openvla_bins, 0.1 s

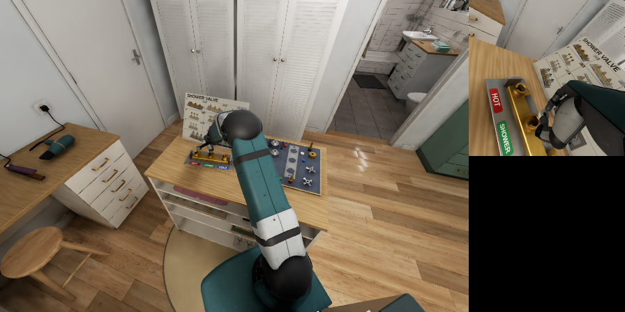R -140 -34 1003, -2 66 75, -36 -71 61, 6, tips 18 32 107, 18 60 108, 6 45 63. Base. Head -21 46. Camera 774, -1 -70 -71

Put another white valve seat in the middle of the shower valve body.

129 131 131 124 130 136 0 128 128 128 128 128 128 128 128 128 128 128 128 128 128
